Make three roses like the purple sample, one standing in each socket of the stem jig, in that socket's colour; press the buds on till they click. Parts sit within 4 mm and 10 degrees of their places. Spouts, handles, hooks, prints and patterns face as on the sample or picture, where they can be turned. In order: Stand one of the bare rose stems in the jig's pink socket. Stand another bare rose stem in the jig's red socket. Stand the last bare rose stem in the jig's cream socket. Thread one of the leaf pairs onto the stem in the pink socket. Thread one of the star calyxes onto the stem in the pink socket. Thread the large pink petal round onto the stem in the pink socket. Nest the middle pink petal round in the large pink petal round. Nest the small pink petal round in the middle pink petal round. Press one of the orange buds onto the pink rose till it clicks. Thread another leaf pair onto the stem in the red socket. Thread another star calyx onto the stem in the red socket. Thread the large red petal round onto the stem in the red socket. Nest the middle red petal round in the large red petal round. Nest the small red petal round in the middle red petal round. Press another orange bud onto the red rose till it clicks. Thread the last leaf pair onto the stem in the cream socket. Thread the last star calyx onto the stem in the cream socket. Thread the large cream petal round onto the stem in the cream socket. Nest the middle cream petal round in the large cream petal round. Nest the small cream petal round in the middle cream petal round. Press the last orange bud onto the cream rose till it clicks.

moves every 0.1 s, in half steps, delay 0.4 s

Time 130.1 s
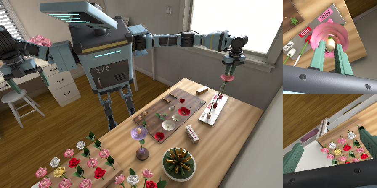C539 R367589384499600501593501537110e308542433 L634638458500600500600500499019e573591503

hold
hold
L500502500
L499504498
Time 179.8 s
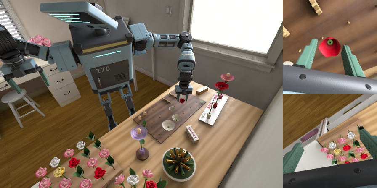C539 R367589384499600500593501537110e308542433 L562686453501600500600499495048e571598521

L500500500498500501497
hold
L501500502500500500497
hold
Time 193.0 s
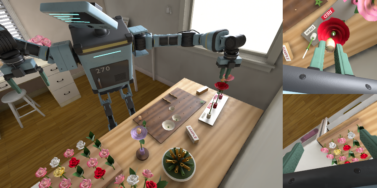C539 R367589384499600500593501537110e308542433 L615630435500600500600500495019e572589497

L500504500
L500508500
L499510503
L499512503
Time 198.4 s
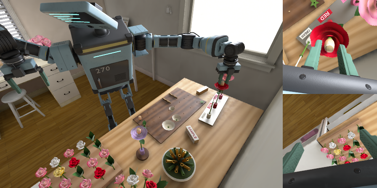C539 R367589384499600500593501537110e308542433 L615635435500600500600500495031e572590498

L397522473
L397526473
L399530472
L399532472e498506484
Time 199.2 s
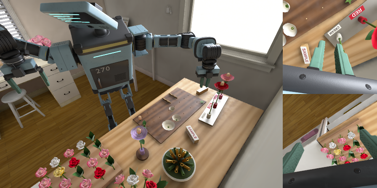C539 R367589384499600500593501537110e308542433 L578637425501600500600499496020e572592500

L404538475
L404540475
L403540473e484518442
L403540473
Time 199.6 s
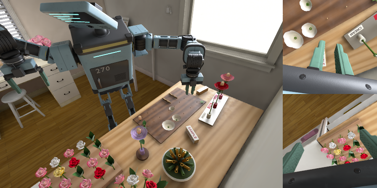C539 R367589384499600500593501537110e308542433 L556645419501600500600499497020e571596492

L406540474500498500500
L406544474
L404546475
L406546476
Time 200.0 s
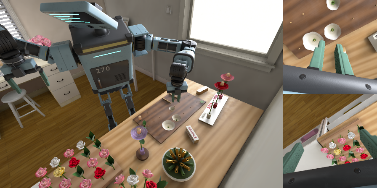C539 R367589384499600501593501537110e308542433 L533655412501600500600499497020e567600480

L406546476e454530438
L408548475e449528440
L415552475e447532447
L425554480e450536454
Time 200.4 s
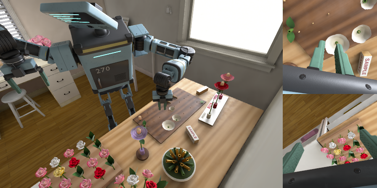C539 R367589384499600500593501537110e308542433 L514663407501600500600499498020e559608466

L448550487498498501500e463530473
L474540492
L492520496
hold
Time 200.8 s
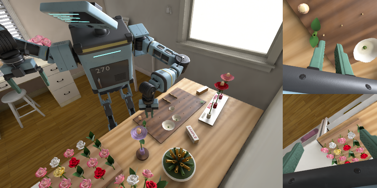C539 R367589384499600500593501537110e308542433 L495674402501600500600499498020e548615454

L500500500
hold
hold
hold
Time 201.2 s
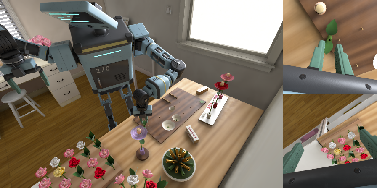C539 R367589384499600500593501537110e308542433 L490681401501600499600499499020e545618453

hold
L502498499
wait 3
L500510500
L499520503
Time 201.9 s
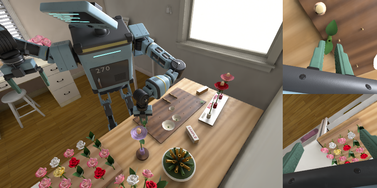C539 R367589384499600500593501537110e308542433 L490681400501600499600499499020e545618453

L499526503
L498528501
L498526501
L500520500
hold
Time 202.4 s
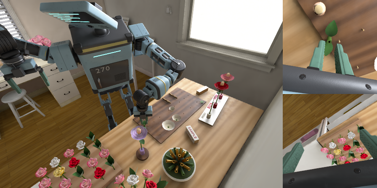C539 R367589384499600500593501537110e308542433 L490684401501600499600499499020e545619453

L500504500
L500500500500500500488
hold
hold
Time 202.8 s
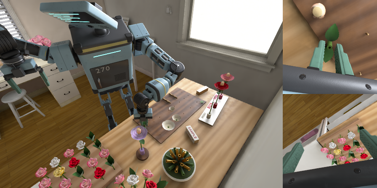C539 R367589384499600500593501537110e308542433 L490689401501600499600499499020e544622453

hold
hold
hold
L502480499500502500500
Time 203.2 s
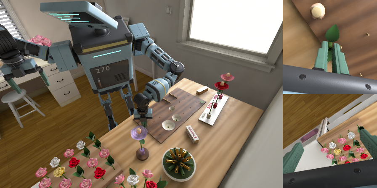C539 R367589384499600500593501537110e308542433 L490689401501600499600499499009e544622453

L506458500500504500500
L533442503500510500500
L561438506502516499500
L583438506502518499500
L590440508501518502500e552452543
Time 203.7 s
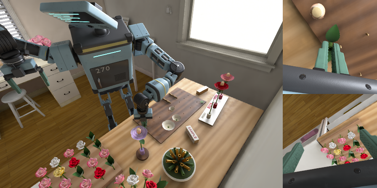C539 R367589384499600500593501537110e308542433 L490686401501600499600499498009e545620453

L594442509500516500500e549452548
L596444508500514500500e543458548
L596448508500514500500
L597450510502516499500
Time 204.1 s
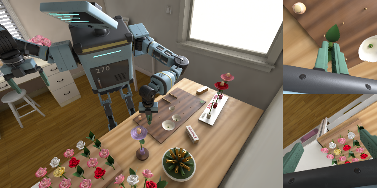C539 R367589384499600501593501537110e308542433 L507671402501600500599499485009e555610461

L598448507500516500500
L598452507500514500500
L599452509500514500500
L599454509502514499500
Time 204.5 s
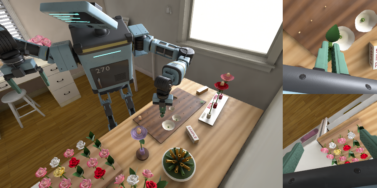C539 R367589384499600501593501537110e308542433 L525660404501600500597499475009e564602472

L601454509501516497500e512470528
L601456509499516498500
L603456508500516500500
L603460510500516500500
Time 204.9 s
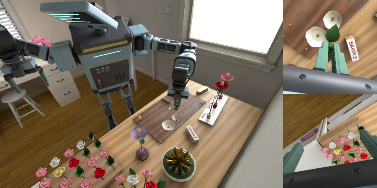C539 R367589384499600500593501537110e308542433 L549648406500600500593500463009e568597481

L603462508499516498500
L603466508499518498500
L601474509500520500500
L596484508502520499500
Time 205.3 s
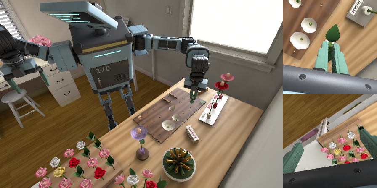C539 R367589384499600500593501537110e308542433 L572639409500600500588500452009e570592485

L570504505501516497500e495490485
L537520502499512498500
L515518501
hold
